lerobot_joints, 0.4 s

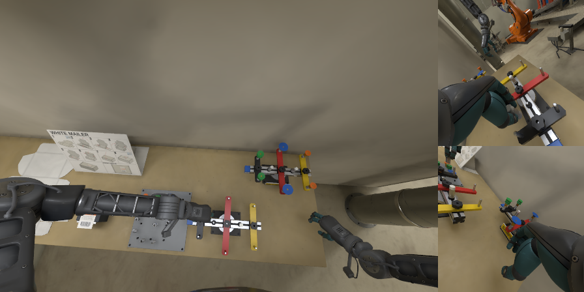R joints -42 102 -49 119 -78 -39 147, 155 -427 1053, 1 0 -100, 93 38 1, 38, tips 15 20 124, 24 73 126, 6 74 125, -10 40 66. L joints 68 44 -127 121 45 -22 -4, 222 68 1059, 0 0 -100, 14 99 0, 11, tips 15 -34 124, 23 -60 125, 6 -60 126, -10 -42 57. Torso joints 695. Base. Camera 219 -3 1836, 40 -2 -92, -5 -100 0
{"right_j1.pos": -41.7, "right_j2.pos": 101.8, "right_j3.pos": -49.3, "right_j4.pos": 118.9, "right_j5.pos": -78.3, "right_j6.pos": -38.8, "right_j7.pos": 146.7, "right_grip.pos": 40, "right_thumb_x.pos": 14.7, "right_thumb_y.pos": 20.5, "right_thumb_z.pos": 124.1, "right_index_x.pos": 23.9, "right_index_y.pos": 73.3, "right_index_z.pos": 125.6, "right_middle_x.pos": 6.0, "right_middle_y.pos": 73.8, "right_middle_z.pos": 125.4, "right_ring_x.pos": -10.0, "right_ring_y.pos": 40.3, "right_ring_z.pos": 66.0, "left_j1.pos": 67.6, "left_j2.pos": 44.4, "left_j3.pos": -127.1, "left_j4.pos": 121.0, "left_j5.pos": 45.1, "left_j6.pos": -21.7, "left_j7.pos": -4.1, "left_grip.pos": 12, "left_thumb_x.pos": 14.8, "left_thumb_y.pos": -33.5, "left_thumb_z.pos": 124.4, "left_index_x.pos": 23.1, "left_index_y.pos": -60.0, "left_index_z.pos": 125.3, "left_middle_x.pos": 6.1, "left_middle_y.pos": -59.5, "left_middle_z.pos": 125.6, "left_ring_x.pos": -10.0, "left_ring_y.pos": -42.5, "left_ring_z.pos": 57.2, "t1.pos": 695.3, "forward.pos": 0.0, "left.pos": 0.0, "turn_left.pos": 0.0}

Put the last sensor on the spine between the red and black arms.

{"right_j1.pos": -41.7, "right_j2.pos": 101.8, "right_j3.pos": -49.3, "right_j4.pos": 119.0, "right_j5.pos": -78.3, "right_j6.pos": -38.8, "right_j7.pos": 146.8, "right_grip.pos": 39, "right_thumb_x.pos": 14.6, "right_thumb_y.pos": 20.7, "right_thumb_z.pos": 124.1, "right_index_x.pos": 23.8, "right_index_y.pos": 73.8, "right_index_z.pos": 125.6, "right_middle_x.pos": 6.0, "right_middle_y.pos": 73.7, "right_middle_z.pos": 125.4, "right_ring_x.pos": -10.0, "right_ring_y.pos": 40.1, "right_ring_z.pos": 66.0, "left_j1.pos": 73.7, "left_j2.pos": 28.7, "left_j3.pos": -135.3, "left_j4.pos": 114.8, "left_j5.pos": 62.4, "left_j6.pos": -16.9, "left_j7.pos": -21.7, "left_grip.pos": 0, "left_thumb_x.pos": 15.1, "left_thumb_y.pos": -39.2, "left_thumb_z.pos": 123.0, "left_index_x.pos": 23.2, "left_index_y.pos": -56.6, "left_index_z.pos": 124.3, "left_middle_x.pos": 5.9, "left_middle_y.pos": -55.8, "left_middle_z.pos": 124.2, "left_ring_x.pos": -10.0, "left_ring_y.pos": -42.5, "left_ring_z.pos": 56.8, "t1.pos": 694.9, "forward.pos": 0.0, "left.pos": 0.1, "turn_left.pos": 0.0}
